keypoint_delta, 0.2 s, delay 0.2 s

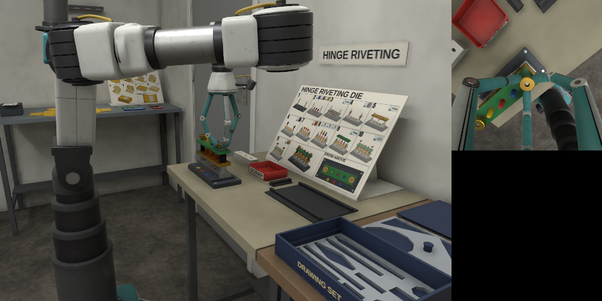R -9 235 919, 0 100 0, -72 0 -69, 21, tips 0 -16 198, 15 8 199, -15 9 199. Base. Camera 356, 0 27 96, 100 0 0

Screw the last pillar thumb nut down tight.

R499499500496500464506500535t500515495i477489491m521486490 B500500500
